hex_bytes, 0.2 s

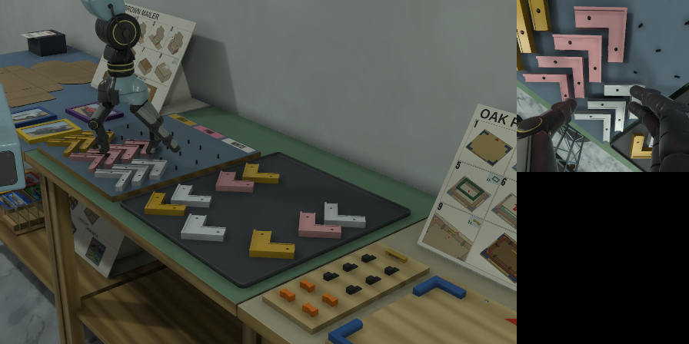R -309 617 1573, 1 100 -1, 99 -1 -13, 89, tips 0 -57 176, 30 54 179, 0 55 179, -30 125 157. Base. Camera 693, 0 40 92, 100 -1 0

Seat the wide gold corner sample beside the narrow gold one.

6029BB8418057F3D2F697800800800800800800800800800800800800800800800
